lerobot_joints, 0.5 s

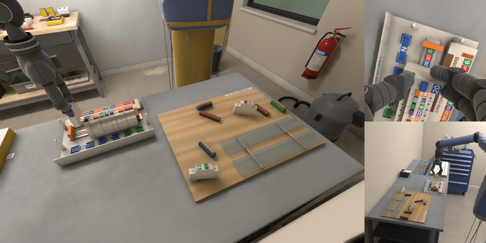R joints 113 55 -124 96 -75 10 -85, 766 -500 1010, -1 -2 -100, -84 -54 2, 29, tips 0 -27 176, 15 16 175, -15 33 179. Torso joints 764. Base. Camera 1186 -134 1337, -70 1 -71, 5 100 -3
{"j1.pos": 112.6, "j2.pos": 55.4, "j3.pos": -124.1, "j4.pos": 95.7, "j5.pos": -74.8, "j6.pos": 10.3, "j7.pos": -84.8, "grip.pos": 19, "thumb_x.pos": 0.0, "thumb_y.pos": -26.8, "thumb_z.pos": 176.2, "index_x.pos": 15.2, "index_y.pos": 15.7, "index_z.pos": 174.7, "middle_x.pos": -15.2, "middle_y.pos": 33.0, "middle_z.pos": 178.8, "t1.pos": 764.1, "forward.pos": 0.0, "left.pos": 0.0, "turn_left.pos": 0.0}

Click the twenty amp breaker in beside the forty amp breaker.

{"j1.pos": 109.3, "j2.pos": 55.1, "j3.pos": -125.5, "j4.pos": 95.0, "j5.pos": -70.8, "j6.pos": 9.0, "j7.pos": -85.9, "grip.pos": 9, "thumb_x.pos": 0.0, "thumb_y.pos": -15.4, "thumb_z.pos": 172.3, "index_x.pos": 15.2, "index_y.pos": 15.3, "index_z.pos": 174.8, "middle_x.pos": -15.2, "middle_y.pos": 12.0, "middle_z.pos": 172.8, "t1.pos": 764.4, "forward.pos": 0.0, "left.pos": 0.0, "turn_left.pos": 0.0}
